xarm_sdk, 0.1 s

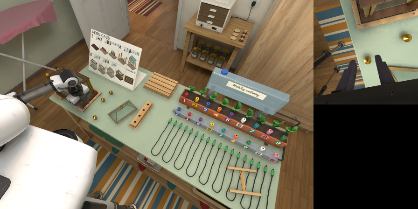R 540 175 127, 1 5 -100, 97 -23 0, 38. Base. Camera 155 -369 916, 54 15 -83, 29 -96 1
arm.set_servo_cartesian([540.1, 174.7, 127.1, -179.8, -2.6, 76.9])
arm.set_gripper_position(290)
base.move(0.0, 0.0, 0.0)

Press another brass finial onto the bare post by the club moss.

arm.set_servo_cartesian([531.1, 147.0, 88.7, -180.0, -0.8, 76.9])
base.move(0.0, -0.2, 0.0)
